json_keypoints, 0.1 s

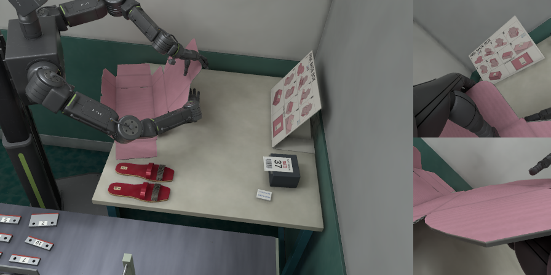R 619 -57 888, 10 41 -91, 22 88 42, 23, tips 47 87 63, 22 120 81, 4 125 90, -15 122 82, -34 103 71. L 660 -17 1059, 26 -1 -97, -97 1 -26, 81, tips 12 10 103, 17 -88 105, 3 -90 105, -11 -90 102, -24 -88 86. Base. Camera 248 -1333 2045, 24 66 -71, 95 -29 6
{"right": {"points": [606.9, -105.3, 997.1, 613.8, -75.8, 879.0, 623.4, -37.6, 897.0], "thumb": [46.6, 86.9, 62.6], "index": [22.5, 120.2, 81.3], "middle": [4.0, 125.4, 90.0], "ring": [-15.0, 121.8, 81.8], "little": [-33.8, 103.1, 71.4]}, "left": {"points": [628.5, -16.2, 1174.5, 611.0, -16.5, 1045.6, 708.1, -17.2, 1071.6], "thumb": [12.2, 10.5, 103.1], "index": [17.4, -87.9, 104.6], "middle": [3.3, -89.9, 105.3], "ring": [-10.5, -90.1, 102.1], "little": [-23.6, -88.0, 85.7]}, "base": [0.0, 0.0, 0.000]}

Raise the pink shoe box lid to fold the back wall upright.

{"right": {"points": [606.7, -104.9, 997.2, 613.8, -75.8, 879.0, 623.5, -37.4, 897.0], "thumb": [47.0, 87.0, 62.6], "index": [23.2, 120.6, 81.0], "middle": [4.0, 129.2, 85.2], "ring": [-14.8, 121.5, 81.8], "little": [-34.0, 103.2, 71.1]}, "left": {"points": [618.6, -14.1, 1178.6, 600.8, -14.5, 1049.7, 698.0, -15.1, 1075.6], "thumb": [12.4, 10.2, 103.6], "index": [17.4, -89.2, 104.0], "middle": [3.4, -89.7, 105.3], "little": [-23.6, -87.9, 85.8]}}
